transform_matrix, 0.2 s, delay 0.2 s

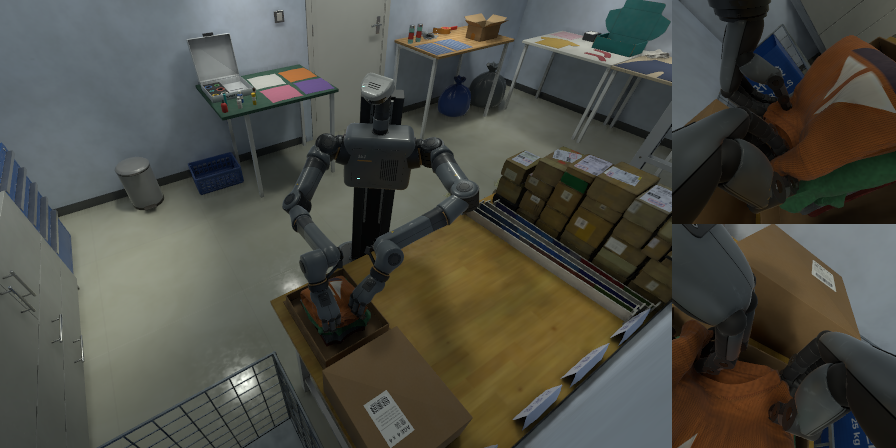R 748 -118 99, -4 2 -100, 88 47 -3, 10, tips 16 32 123, 24 57 125, 6 58 125, -14 60 122. L 682 -27 98, 5 1 -100, -75 66 -3, 12, tips 18 -36 122, 25 -67 124, 6 -62 125, -14 -64 121. Base. Camera 1355 -33 1103, -73 -8 -68, -11 99 0
right matrix: -0.467 0.883 -0.045 0.748 0.883 0.468 0.021 -0.118 0.040 -0.030 -0.999 0.099; gripper: 0.010; thumb: 0.016 0.032 0.123; index: 0.024 0.057 0.125; middle: 0.006 0.058 0.125; ring: -0.014 0.060 0.122
left matrix: -0.656 -0.754 0.045 0.682 -0.754 0.657 0.009 -0.027 -0.037 -0.028 -0.999 0.098; gripper: 0.012; thumb: 0.018 -0.036 0.122; index: 0.025 -0.067 0.124; middle: 0.006 -0.062 0.125; ring: -0.014 -0.064 0.121
base: 0.000 0.000 0.000

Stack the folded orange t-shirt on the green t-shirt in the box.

right matrix: -0.469 0.882 -0.045 0.750 0.882 0.471 0.023 -0.116 0.042 -0.029 -0.999 0.100; gripper: 0.034; thumb: 0.017 0.021 0.124; index: 0.026 0.071 0.124; middle: 0.006 0.070 0.125; ring: -0.015 0.070 0.121
left matrix: -0.656 -0.753 0.045 0.679 -0.754 0.657 0.009 -0.024 -0.037 -0.028 -0.999 0.099; gripper: 0.036; thumb: 0.017 -0.019 0.124; index: 0.026 -0.073 0.125; middle: 0.006 -0.073 0.124; ring: -0.015 -0.073 0.121
